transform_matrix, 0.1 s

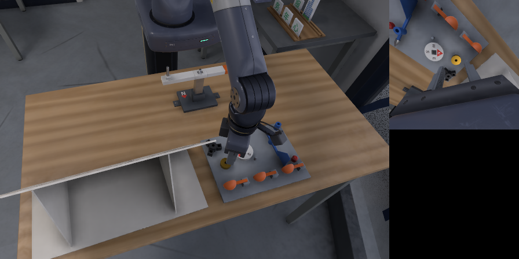R 630 10 85, 0 2 -100, 84 -54 -1, 49. Base. Camera 909 -227 665, -53 23 -82, 31 95 7
matrix: 0.541 0.841 -0.001 0.630 0.841 -0.541 0.019 0.010 0.016 -0.011 -1.000 0.085; gripper: 0.049
base: 0.000 0.000 0.000

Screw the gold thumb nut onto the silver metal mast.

matrix: 0.435 0.901 0.002 0.630 0.901 -0.435 0.000 0.006 0.001 0.001 -1.000 0.075
